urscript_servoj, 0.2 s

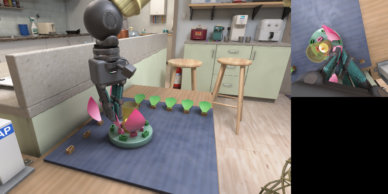R joints 130 -4 31 83 -26 -54 87, 799 79 111, -2 -2 -100, 73 69 -3, 7. Torso joints 473. Base. Camera 652 509 331, 12 -92 -37, -99 -13 1
servoj([2.2665, -0.0742, 0.5349, 1.4572, -0.4562, -0.9440, 1.5165])
rq_move(239)
set_torso([0.473])
set_base([0.000, 0.000, 0.0000])

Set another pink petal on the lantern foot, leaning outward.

servoj([2.2654, -0.0749, 0.5342, 1.4574, -0.4568, -0.9427, 1.5168])
rq_move(196)
set_base([0.000, 0.000, -0.0004])
